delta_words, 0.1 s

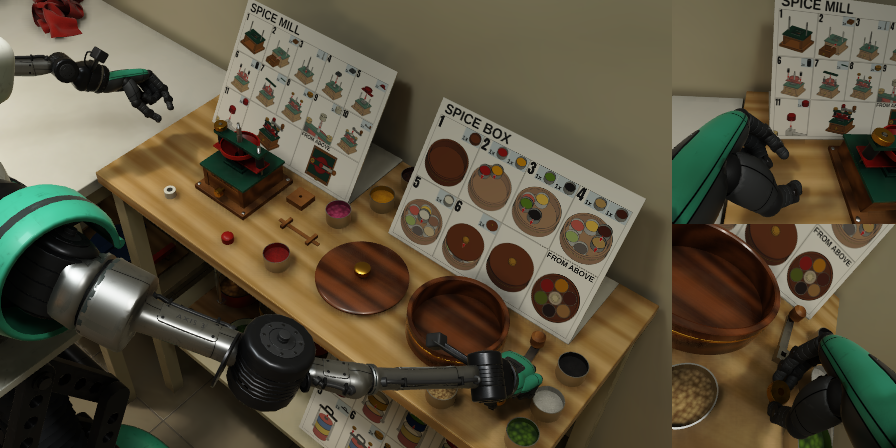R 273 1191 736, 0 100 0, 66 0 75, 20, tips 15 29 124, 23 65 125, 6 63 125, -10 41 57, -21 40 52. L -374 1103 1388, 60 74 -31, -47 2 -88, 15, tips 15 -26 124, 15 -69 125, 7 -43 74, -10 -41 66, -21 -39 59. Base. Camera 1231, 0 72 69, 100 0 0

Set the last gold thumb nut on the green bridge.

R left 12 up 34 away 16 ccw 1 close 15t501509498i499494499m500496499r500500499l500500500 L right 0 close 1t500500500i500500500m500500500r500500500l500500500 B500500500
